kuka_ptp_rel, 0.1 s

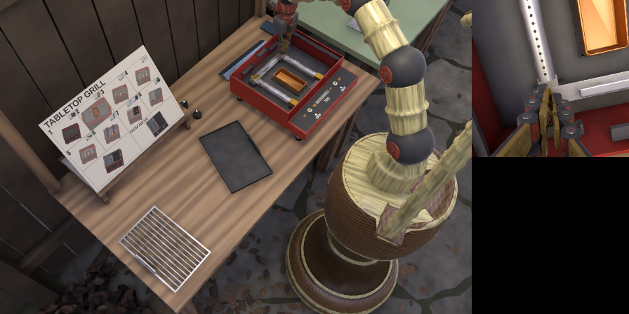R joints 37 36 26 68 0 50 167, 589 -416 911, 0 0 -100, 40 91 0, 2. Torso joints 247. Base. Camera 184 794 2218, 23 -44 -87, -89 -45 0

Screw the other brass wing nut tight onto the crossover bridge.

GRIP(18.4)
